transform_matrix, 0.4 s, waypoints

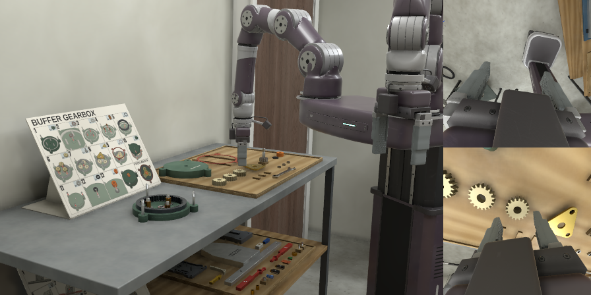R 140 -521 64, 0 1 -100, -42 -91 -1, 58. L 247 340 274, 0 0 -100, 0 -100 0, 94. Base. Camera 973 1089 483, -41 -89 -20, -91 42 1
right matrix: 0.910 -0.415 -0.001 0.140 -0.415 -0.910 0.011 -0.521 -0.005 -0.010 -1.000 0.064; gripper: 0.058
left matrix: 1.000 0.000 0.000 0.247 0.000 -1.000 0.001 0.340 0.000 -0.001 -1.000 0.274; gripper: 0.094
base: 0.000 0.000 0.000

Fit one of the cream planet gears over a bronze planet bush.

right matrix: 0.910 -0.415 -0.005 0.140 -0.415 -0.910 0.004 -0.522 -0.006 -0.002 -1.000 0.027
